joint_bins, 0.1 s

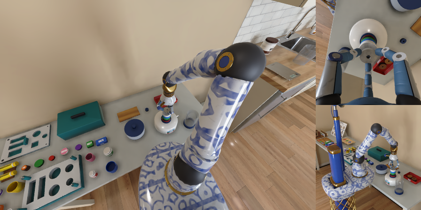R joints 51 26 50 124 -30 43 10, 423 -55 197, 0 0 -100, 99 14 0, 38, tips 0 -27 146, 23 13 146, -24 13 146. Torso joints 574. Base. Head -17 53. Camera 12 130 830, 58 -17 -80, -29 -96 0

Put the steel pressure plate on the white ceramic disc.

127 128 127 129 127 126 129 42 128 128 128 128 128 128 128 128 128 128 128 128 128 128 128
